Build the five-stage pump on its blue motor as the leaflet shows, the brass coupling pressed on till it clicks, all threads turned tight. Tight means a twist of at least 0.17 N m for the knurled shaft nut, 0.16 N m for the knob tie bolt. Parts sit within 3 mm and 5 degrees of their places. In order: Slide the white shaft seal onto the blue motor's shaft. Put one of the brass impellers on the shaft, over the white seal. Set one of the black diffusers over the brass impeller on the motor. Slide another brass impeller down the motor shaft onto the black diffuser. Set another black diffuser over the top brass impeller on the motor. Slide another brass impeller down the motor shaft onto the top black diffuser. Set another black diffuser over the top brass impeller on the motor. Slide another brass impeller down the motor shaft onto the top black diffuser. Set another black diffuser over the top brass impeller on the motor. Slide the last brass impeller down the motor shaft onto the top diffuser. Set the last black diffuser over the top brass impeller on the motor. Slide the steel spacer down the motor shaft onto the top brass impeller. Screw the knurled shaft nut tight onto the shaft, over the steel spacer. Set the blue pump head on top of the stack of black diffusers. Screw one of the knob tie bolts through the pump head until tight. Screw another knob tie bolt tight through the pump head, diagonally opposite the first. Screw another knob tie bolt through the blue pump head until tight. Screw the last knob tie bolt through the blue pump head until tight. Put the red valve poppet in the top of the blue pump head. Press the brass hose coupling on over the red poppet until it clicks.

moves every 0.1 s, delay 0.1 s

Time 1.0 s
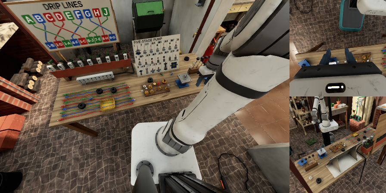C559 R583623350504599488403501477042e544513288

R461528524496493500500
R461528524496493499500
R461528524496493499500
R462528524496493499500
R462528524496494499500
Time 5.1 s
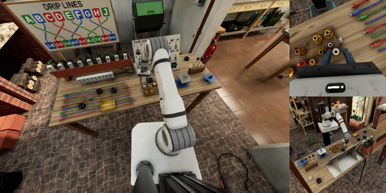C559 R495685399494589455401501514042e515568360

R499499499500519501500
R499499499500519501500
R499499499500519500500
R499499499500519500500
R499499500500519500500
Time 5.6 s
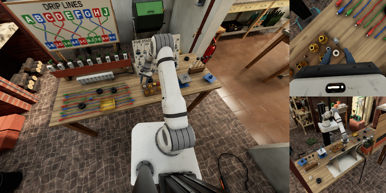C559 R494685399478589460412500548042e520564359

R499499500500519500500
R499499500500518500500
R499499500501518500500
R500499500501519500500
R500498500500519500500
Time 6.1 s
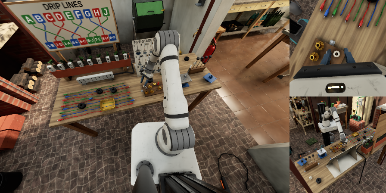C559 R494685399466589471435500576042e524560356

R500499501500519500500
R500500501500519500500
R500499501500519500500
R500498500500519500500
R500499500500518500500
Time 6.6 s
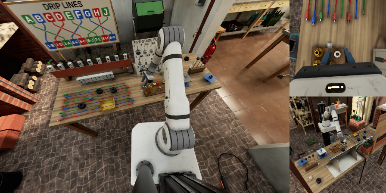C559 R494684399458589484466500594042e526555354

R501499501500518500500
R501499501500519500500
R501499501500519500500
R501499501501519500500
R501499501501519500500
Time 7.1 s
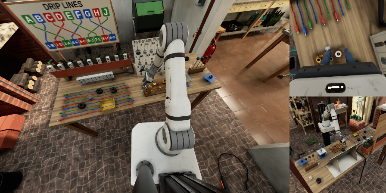C559 R494684400455589500501500600042e527551351

R501499500500519500500
R502499501500519500500
R502499501500519500500
R502499500500518500500
R501499501500518500500
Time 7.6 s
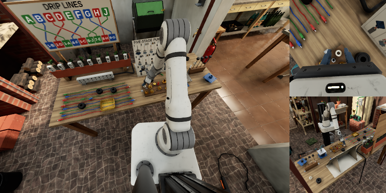C559 R495684400457589515533500594042e526548348

R501499501500517500500
R501499500500514500500
R502499500500510500500
R502500500500506500500
R500500500
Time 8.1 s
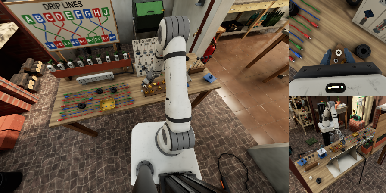C559 R496683400463589526559500581042e524546346

hold
hold
R500501500
R500506500
R500513501
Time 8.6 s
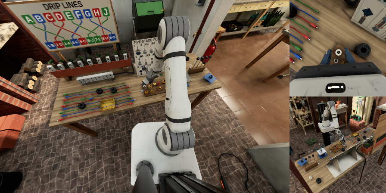C559 R496684400463589527560500580042e524546346

R501519501
R501521500
R500518500
R500512500
R500505500
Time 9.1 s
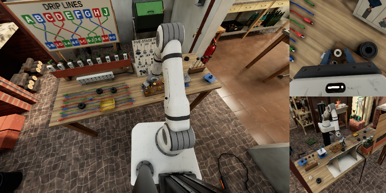C559 R496694400463589527560500580042e524554352

hold
hold
hold
R500500500501500500478
hold
hold
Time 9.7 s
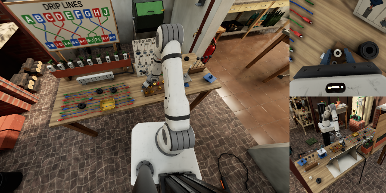C559 R496694401463589527560500580042e523554352

hold
hold
hold
R500496499
R500490499500499500500
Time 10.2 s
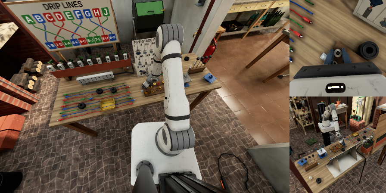C559 R496694400463589527560500580026e523553352

R500485499500494500490
R501484499499488500500
R502485499499484500500
R503484499500482500500
R505484498500482500500
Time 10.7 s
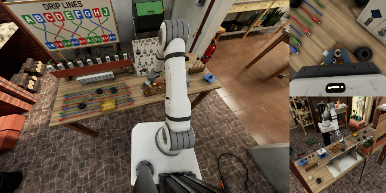C559 R497686400459589520543500590026e526549349

R507485498500482500500
R509486499500481500500
R509486499500481499500
R510486499499481499500
R510486499499481500500
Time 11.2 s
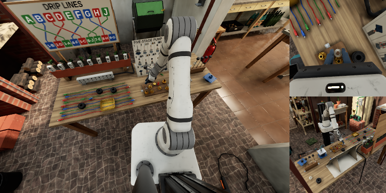C559 R502677400455589503506500600026e531546347

R511487499500481500500
R511488499500481500500
R512488500500481500500
R513489500500481500500
R513489500500481500500
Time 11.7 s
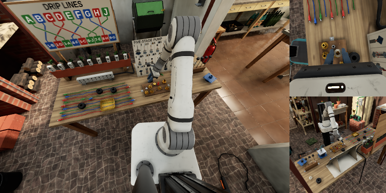C559 R507671400457589488474500596026e534546347

R513489500499482500500
R514489500499482500500
R515490500500481500500
R515490500500481500500
R514490500500481500500
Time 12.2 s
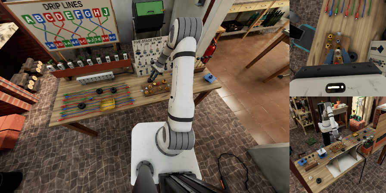C559 R515665400463589474442500581026e536547348

R515490501500481500500
R516491501500481500500
R516491501500482500500
R516491501500482500500
R516491500499481500500
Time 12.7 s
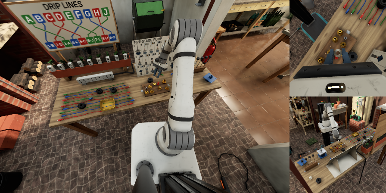C559 R524660400476589462415500553026e537549349

R516491501499481500500
R516492502500481500500
R516492501500481499500
R517491501500481499500
R517491502500481500500
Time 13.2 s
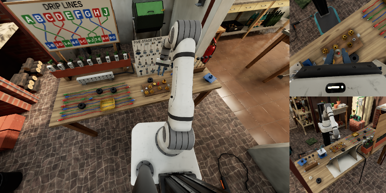C559 R533655401492589455402500519026e537550350

R517492502500482500500
R517492502500482500500
R517492502500481500500
R517492502500481500500
R517493503500481499500
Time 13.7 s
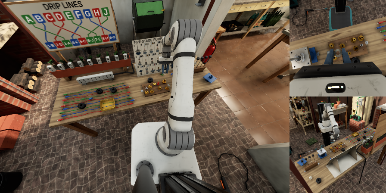C559 R542651402505589455401500488026e537549350

R517493503500481499500
R517492503500481500500
R518492503500482500500
R518493503500482500500
R517493503500481500500
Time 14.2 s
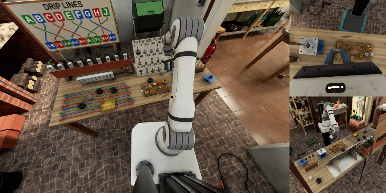C559 R552647405522589460413500451026e538546347

R517493503500481500500
R517493503500481499500
R517493504500481499500
R517493504500481500500
R517493504500481500500
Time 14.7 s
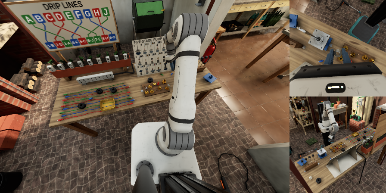C559 R562643407535589471436500423026e539542344

R517493505501482500500
R516494504500482500500
R516493504500481500500
R517493504500481500500
R517493505500481500500
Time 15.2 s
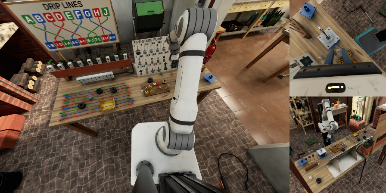C559 R571640409543589485467500406026e540538339

R516494505500481500500
R516494504501482500500
R516494504501482500500
R515494505500481500500
R516494505500481500500
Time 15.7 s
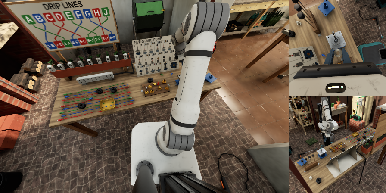C559 R579637412545589501502500400026e543533333

R516494504500481500500
R515494504500482500500
R514494504500483500500
R512496504500485500500
R509497503501489500500
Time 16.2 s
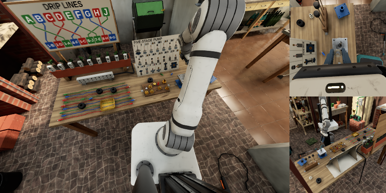C559 R587634415543589515534500406026e547530328

R504498501501494500500
R501499500
hold
hold
R508502499
R516504498499500500500
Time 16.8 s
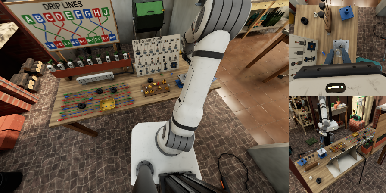C559 R589633415542589518539500408026e548530328

R519507498
R517508498
R510510498
R503513499
R500515500
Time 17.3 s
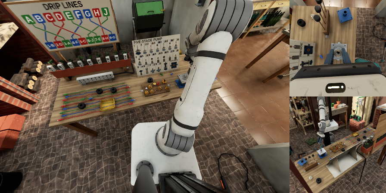C559 R596638414542589518539500408026e552532330

R500517500
R500519500
R500523499
R500529500
R500535500
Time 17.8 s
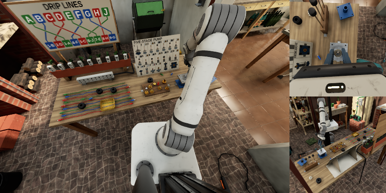C559 R596649414542589517539500408026e553537336

R500537500
R500536500
R500531500
R500525500
R500517500
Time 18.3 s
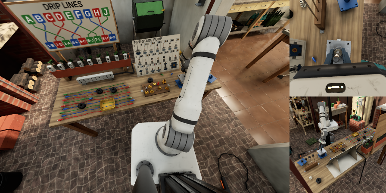C559 R596668414542589517539500408026e556546344

R500512500
R500506500
hold
hold
hold
hold
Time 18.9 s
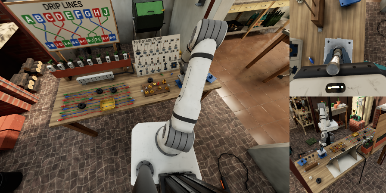C559 R596672414542589517539500408026e556548346

R500500500500500500510
hold
hold
hold
R500495499
R498487499
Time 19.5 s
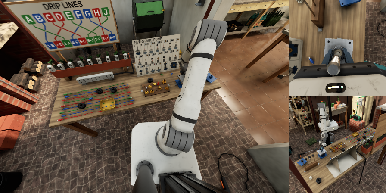C559 R596672414542589517539500408036e556548346

R488486495
R472495488
R460504483
R455510481
R454514480
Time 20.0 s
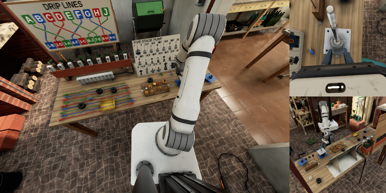C559 R581670407542589518539500408036e548542342

R454517480500500500500
R455517481
R458517482
R465515485
R475511489
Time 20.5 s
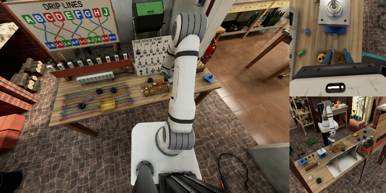C559 R559679398542589518539500408036e537543344

R486506493
R494502497
hold
hold
R501500500
R501504500500500500496
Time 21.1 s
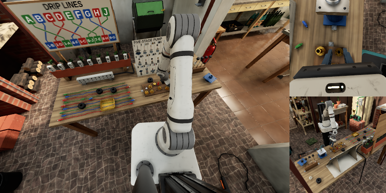C559 R554681395542589517539500408036e532544345

R500510499
R500515498501499500500
R500518498
R500517498
R500514500
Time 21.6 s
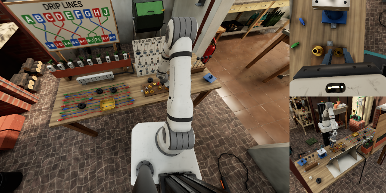C559 R554688395542589518540500408032e532549350

R500508500
R500503500
hold
hold
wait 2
R500500500500500500479
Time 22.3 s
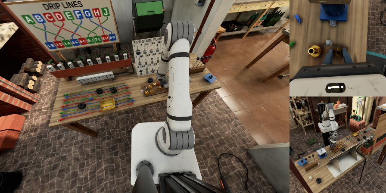C559 R554691395541589518540500408032e532551351

hold
hold
hold
hold
hold
R500494499
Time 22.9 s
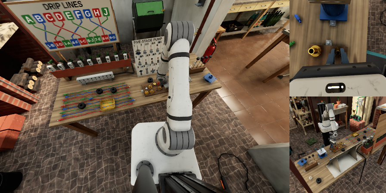C559 R554691395541589518540500408017e532551351

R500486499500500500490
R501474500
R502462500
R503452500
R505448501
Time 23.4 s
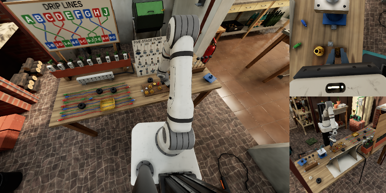C559 R554678395541589519540501408017e533539341

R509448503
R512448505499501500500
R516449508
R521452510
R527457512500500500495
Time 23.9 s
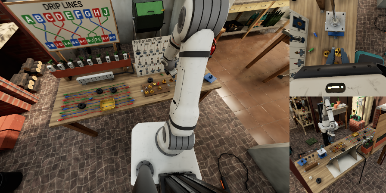C559 R561649398541589518540500408011e537526324

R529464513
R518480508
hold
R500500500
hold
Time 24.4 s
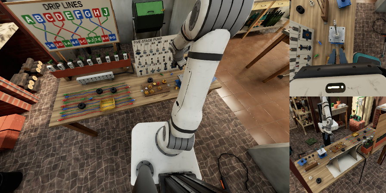C559 R570637402541589518540500408010e540524320

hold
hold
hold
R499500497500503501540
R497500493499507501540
